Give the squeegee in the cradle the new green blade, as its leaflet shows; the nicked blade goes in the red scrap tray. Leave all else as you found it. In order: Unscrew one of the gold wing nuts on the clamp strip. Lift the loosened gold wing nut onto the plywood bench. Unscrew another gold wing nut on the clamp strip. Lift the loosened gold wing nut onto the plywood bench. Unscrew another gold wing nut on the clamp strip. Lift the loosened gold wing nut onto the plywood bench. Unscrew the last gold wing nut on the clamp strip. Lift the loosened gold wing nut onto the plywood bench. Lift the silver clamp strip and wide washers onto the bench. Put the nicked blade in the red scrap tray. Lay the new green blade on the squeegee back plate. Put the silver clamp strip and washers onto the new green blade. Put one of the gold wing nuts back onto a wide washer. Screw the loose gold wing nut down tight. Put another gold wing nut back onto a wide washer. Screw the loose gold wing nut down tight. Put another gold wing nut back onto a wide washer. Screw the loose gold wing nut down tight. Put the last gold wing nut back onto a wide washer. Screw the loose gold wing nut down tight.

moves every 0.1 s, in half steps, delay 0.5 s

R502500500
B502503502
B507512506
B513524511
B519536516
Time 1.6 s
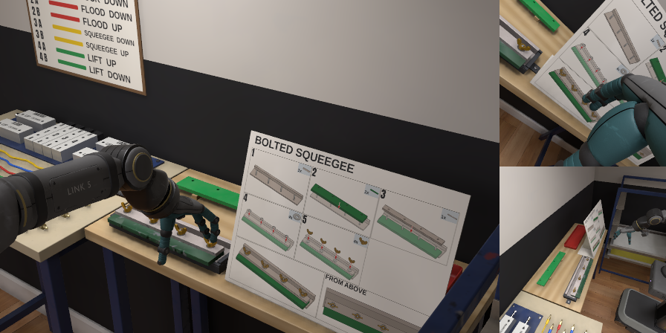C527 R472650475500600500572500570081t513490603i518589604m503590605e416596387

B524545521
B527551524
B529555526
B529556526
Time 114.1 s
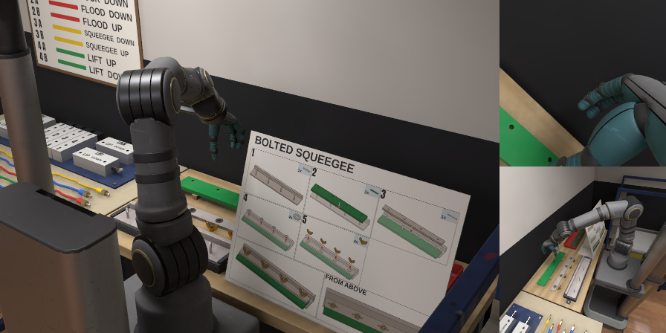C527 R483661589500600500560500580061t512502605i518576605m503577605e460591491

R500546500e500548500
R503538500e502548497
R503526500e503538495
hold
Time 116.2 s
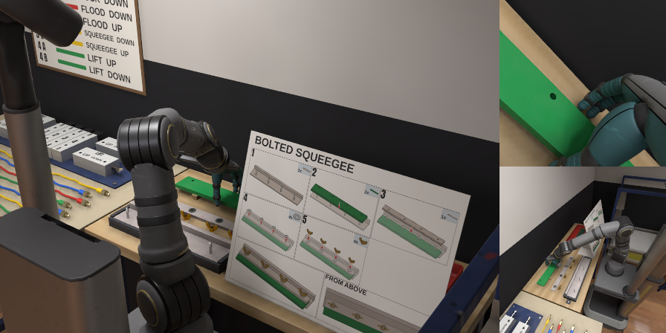C527 R484690589500600500559500580061t512502605i518576605m503577605e457613495

Rt500504500i500495500m500495500
Rt500504500i500495500m500495500
Rt499500500i500498500m500495500
Rt500503500i500498500m500499500
Rt500510499i500495499m500498499
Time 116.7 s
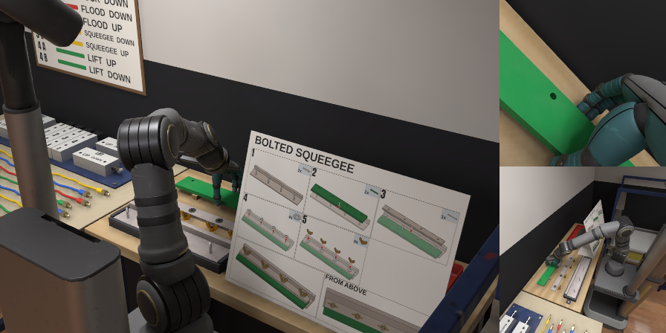C527 R484690589500600500559500580053t513506605i518571605m503572605e457613495

Rt501517498i500491499m500497499
Rt501517498i500490499m500495499
Rt501518498i499488499m500493499
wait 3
R503480500
R503458500
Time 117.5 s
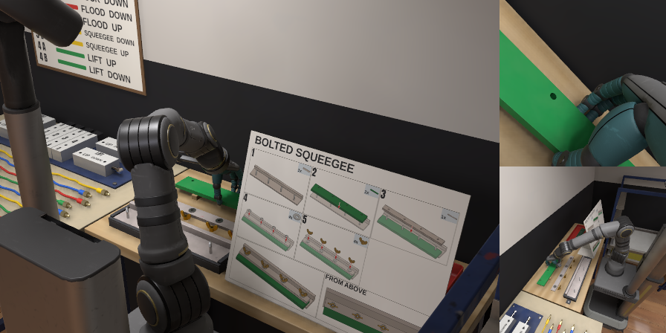C527 R484690589500600500559500580044t513511604i518567605m503568605e457613495

R502430501
R500414500
R500416500500502500500
R501430498
R503458500
R503480500
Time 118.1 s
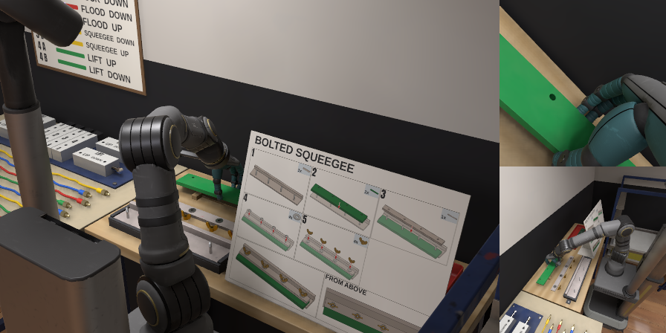C527 R484686589500600500560500580044t513510605i517567606m503567605e458612494

hold
hold
hold
B498501500
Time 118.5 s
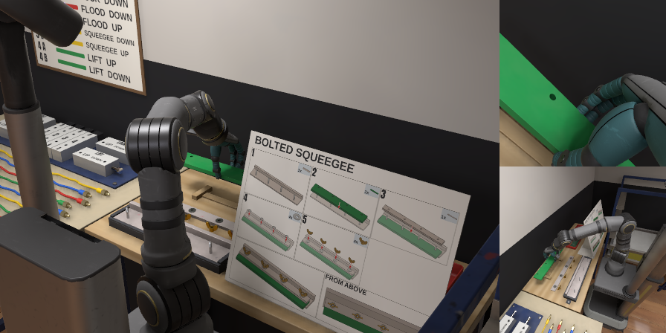C527 R483672589500600500560500580044t513510605i517567606m503567605e461611490

B491505500
B480511500
B470517500
B461522500
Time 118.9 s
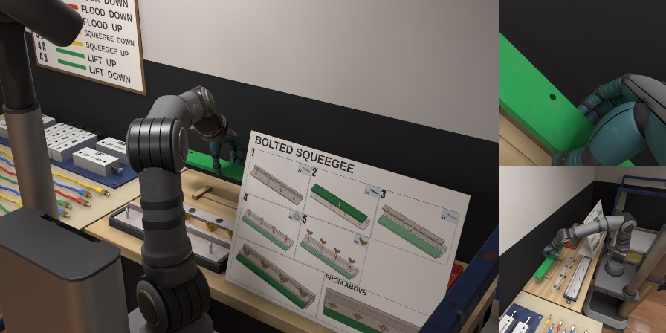C527 R484671589500600500560500580044t513510605i517567606m503567605e462611490

B454526499
B447529499
B443531500
B441532500
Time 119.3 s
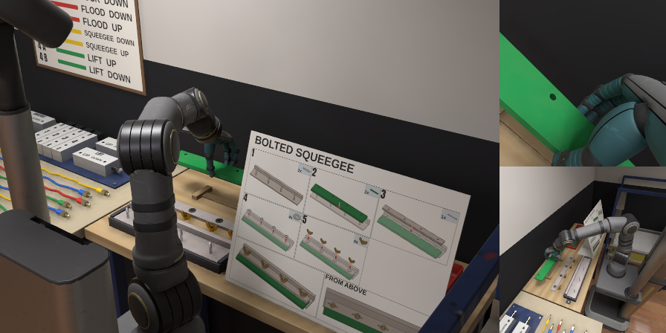C527 R478671587500600500560500580044t513510605i517567606m503567605e457611488

B442532500
B444531500
B448529500
B453526499
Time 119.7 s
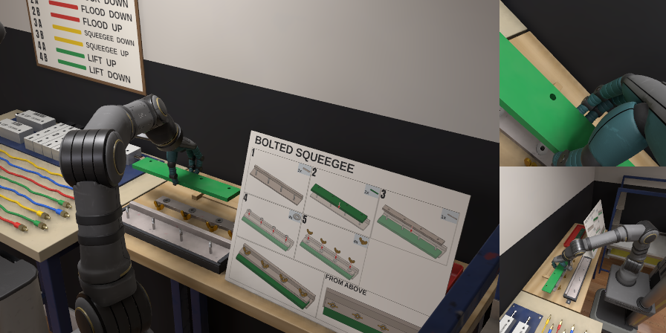C527 R457671577500600500560500580044t513510605i517567606m503567605e438611479

B461521499
B470516500
B480511500
B491505500
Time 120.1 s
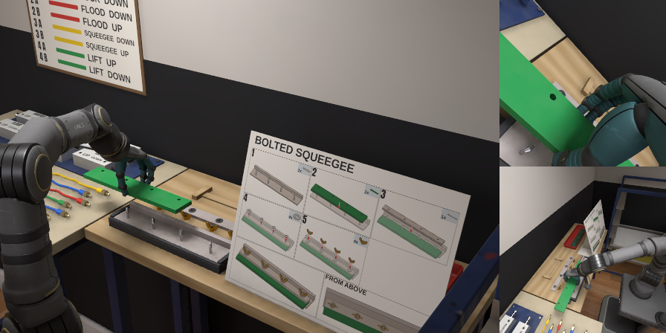C527 R431671565500600500560500580044t513510605i517567606m503567605e412611467

hold
hold
hold
hold
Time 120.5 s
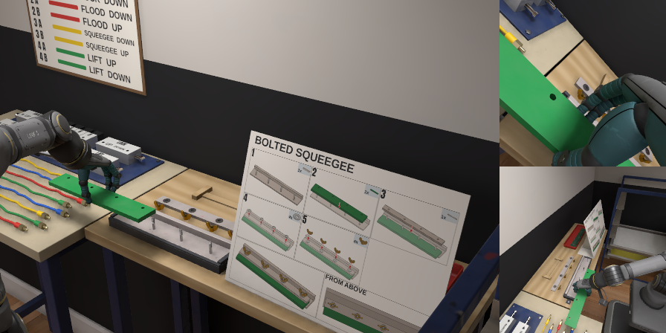C527 R415671558500600500560500580044t513510605i517567606m503567605e395611459

hold
hold
R517502490
R537508480
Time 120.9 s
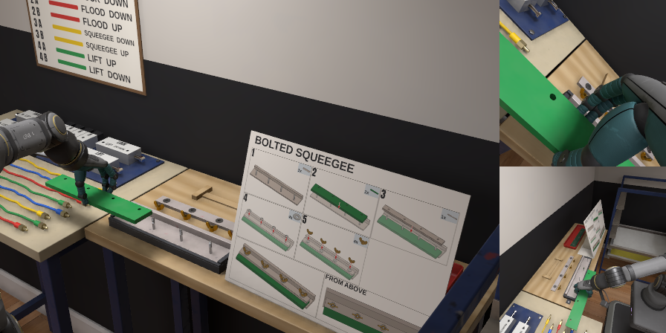C527 R415671558500600500561500580044t513510605i517567606m503567605e392611458

R563514464
R578520452
R590522446
R590522446
R580520454
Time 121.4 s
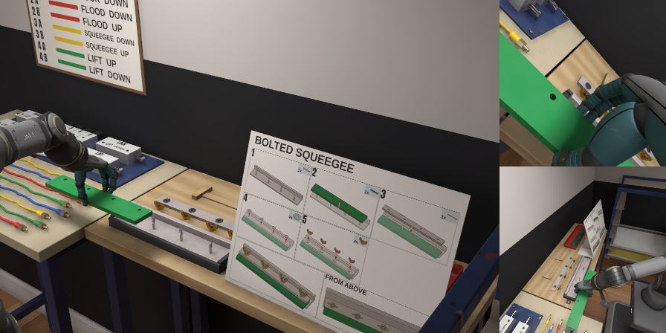C527 R416671557500600500560500580044t513510605i517567606m503567605e392611458

R561514462
R535508478
hold
R506500499
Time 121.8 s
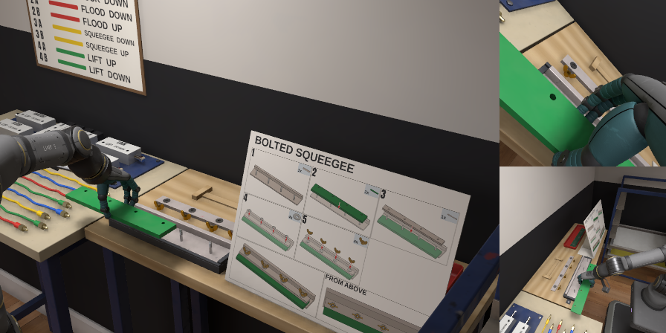C527 R430675548500600500560500580044t513510605i517567606m503567605e398610452

hold
hold
R512492504500498500500
R525486506
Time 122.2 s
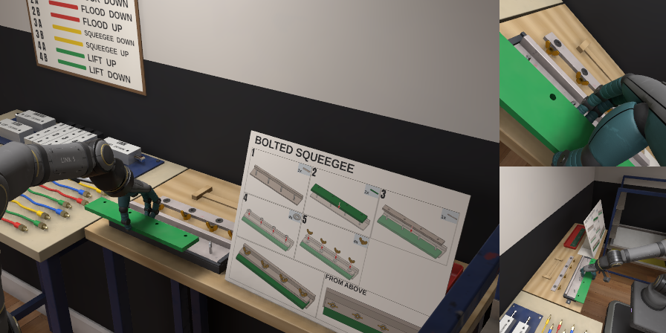C527 R440677542500600500560500580044t513510605i517567606m503567605e401610448

R548488512
R560496516t500517497i501489498
R553508516
R532518510
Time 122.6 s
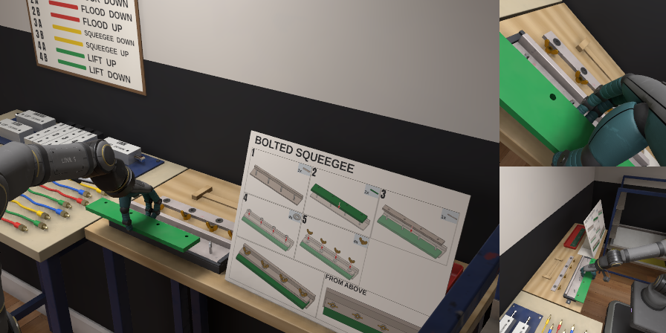C527 R440678542500600500560500580044t513510605i517567606m503567605e401610448

R515516503
hold
R503500500
hold
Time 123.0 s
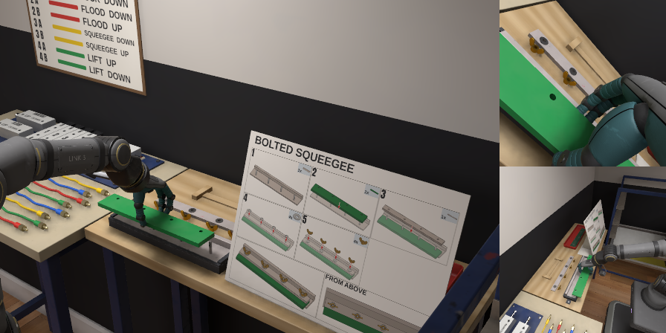C527 R448676544500600500560500580044t512510605i518566605m503567605e398610454

hold
R500502500
R501504498500504500500
R500506500
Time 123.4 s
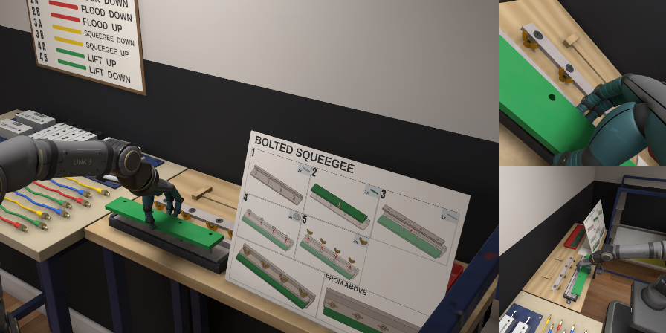C527 R451679545500600500560500580044t512510604i519566605m503567605e396611459

R499506502t502518497i499489498
R502504501
R504502501
R507502497
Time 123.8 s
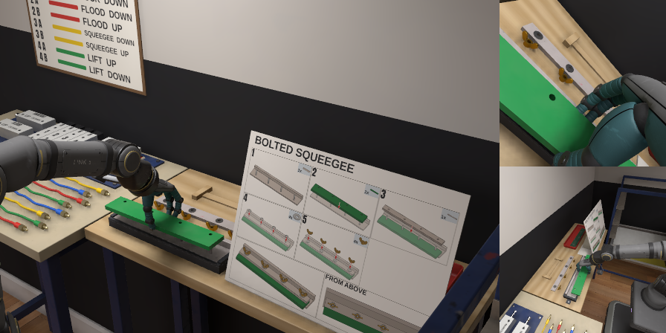C527 R451679545500600500560500580044t512510604i519566605m503567605e396611459

R505500496
R499500494
R496500495
R497500500
